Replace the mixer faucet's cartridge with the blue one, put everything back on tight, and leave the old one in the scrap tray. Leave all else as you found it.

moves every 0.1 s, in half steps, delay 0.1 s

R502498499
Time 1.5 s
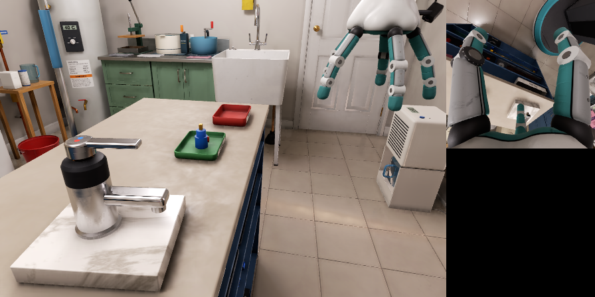C524 R563529374500600500438500421158t500410647i585472647m553573647r447573647l415472647e585397303

B502497500
B508489500
B516478500
B524468500
B531460500
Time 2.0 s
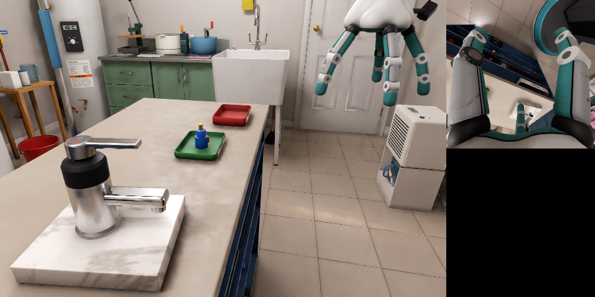C524 R564529381500600500438500421158t500410647i585472647m553573647r447573647l415472647e585397308

B535454500
B537450500
R500500500 B537450500
B535453500
B532458500
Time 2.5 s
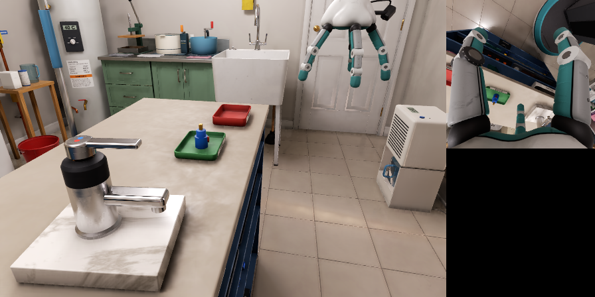C524 R564529414500600500438500421158t500410647i585472647m553573647r447573647l415472647e586397339

B527464500
B520473500
B512483500
hold
hold
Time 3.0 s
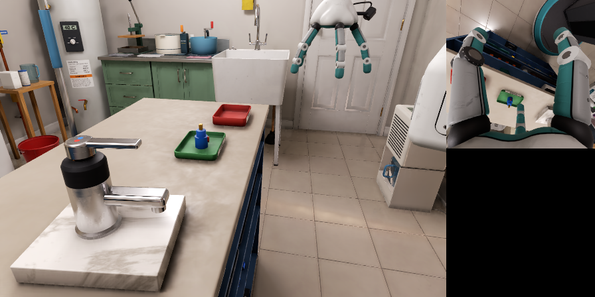C524 R565529433500600500438500421158t500410647i585472647m553573647r447573647l415472647e587397361

hold
hold
hold
hold
hold
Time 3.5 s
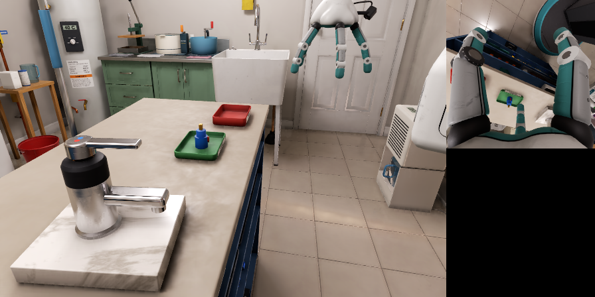C524 R565529432500600500438500421158t500410647i585472647m553573647r447573647l415472647e587397361

hold
R495492493500502500500t500502500i498501500m499498500r501498500l502501500
R486486488500504500500t500505500i495502500m497496500r503496500l505502500
R470484475500504500500t500509500i492503500m495493500r505493500l508503500
R456484462500504500500t500510500i491503500m494492500r506492500l509503500
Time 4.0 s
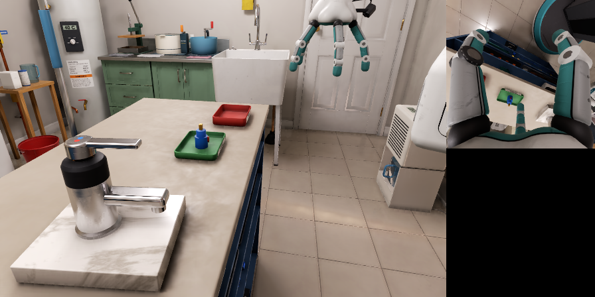C524 R562528430500600500437500423156t500414647i582474647m551570647r449570647l418474647e587397360

R444486451500506500500t500510500i490503500m494491500r506491500l510503500
R435488446500506500500t500507500i490503500m494491500r506491500l510503500
R431490443500506500500t500506500i490503500m494491500r506491500l510503500
R431490443500504503500t500505500i490503500m493491500r507491500l510503500
R431492443500504503500t500506500i490503500m493491500r507491500l510503500
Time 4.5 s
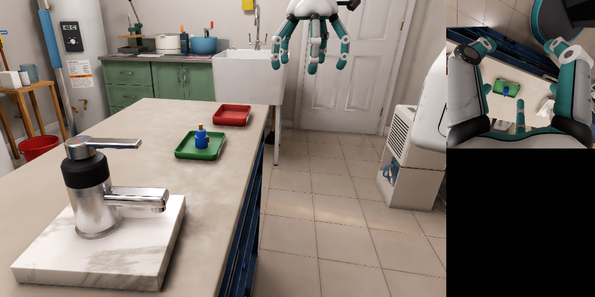C524 R545525417501600501433501426125t500427647i567478647m541556647r459556647l433478647e585395352

R431492443498506501500t500507500i490503500m493491500r507491500l510503500
R431494443498506501500t500508500i489503500m493491500r507491500l511503500
R431494443498506501500t500508500i489504500m493491500r507491500l511504500
R431494443498506501500t500508500i489504500m493491500r507491500l511504500
R431494443t500509500i491503500m497496500r503496500l509503500
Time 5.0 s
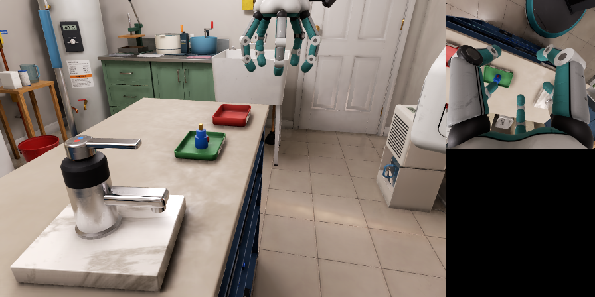C524 R526523401501600500429501430096t500438647i552483647m531543647r469543647l448483647e582395347

R432496445500504503500t500509500i495502500m497496500r503496500l505502500
R432496445500506503500t500509500i496501500m498497500r502497500l504501500
R431496443498506501500t500505500
R431498443498506501500t500505500
R432498445498506501500t500504499i495502499m497496499r503496499l505502499
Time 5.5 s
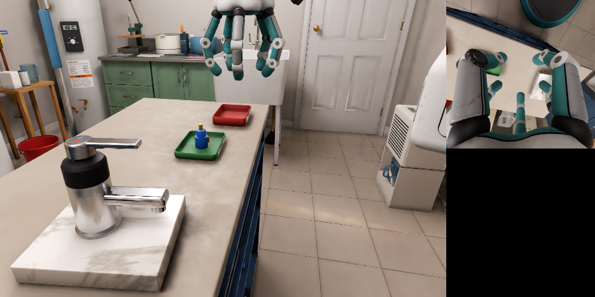C524 R507522386501600500426501433079t500450647i544486647m527538647r473538647l456486647e576395346

R434498444498506501500t500510497i487504496m492489496r508489496l513504496
R433498442t500502500i501500500m501500500r499500500l499500500
R431498443500504503500r498503501
R432498445500506503500m504506502
R432498445500506500500
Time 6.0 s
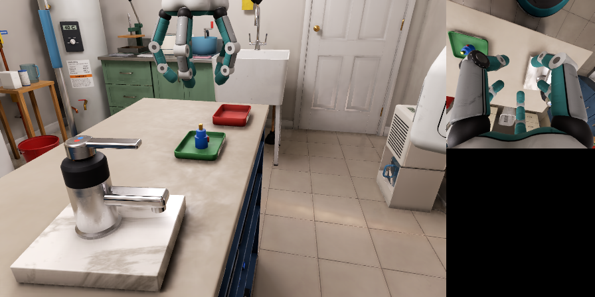C524 R487522370500600500422500437072t500455647i542487647m526535647r474535647l458486647e566398345

R432498445500506500500r499501500
R434500444498506501500
R434500444
R434500444500504503500
R432502445500506503500
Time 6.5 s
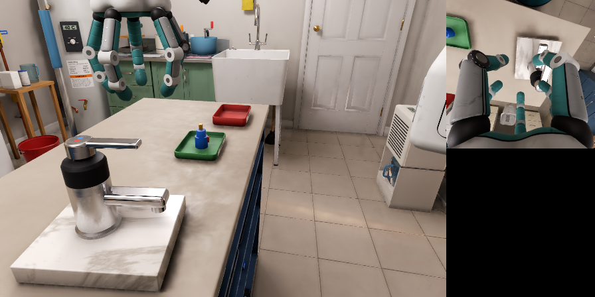C524 R468522355501600500419501441075t500454647i544486647m526537647r473537647l456486647e554403342

R432504445498506501500
R437506449500506500500
R446506455500506500500
R461508466500504503500
R478510479500504503500
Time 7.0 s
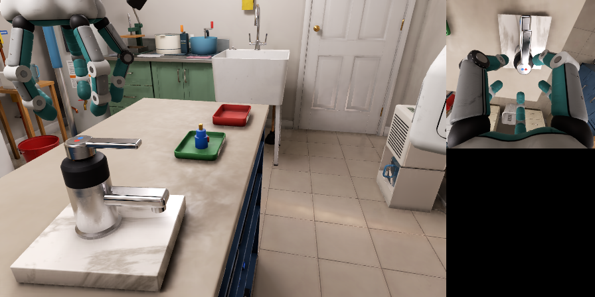C524 R451524341501600500416501446075t500454647i544486647m526537647r473537647l456486647e541411338

R491506491
R499502498
R503500500
hold
hold
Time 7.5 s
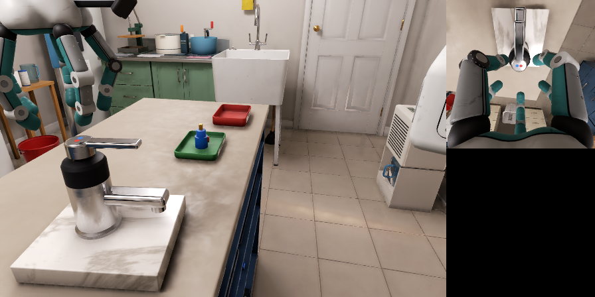C524 R449526339500600500415500447075t500454647i544486647m526537647r473537647l456486647e538413336

hold
hold
hold
R506496501
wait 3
R505512504t500504500i496501500m498496500r502497500l504501500
R508528504500502500500t500506500i495502500m497495500r503496500l505502500
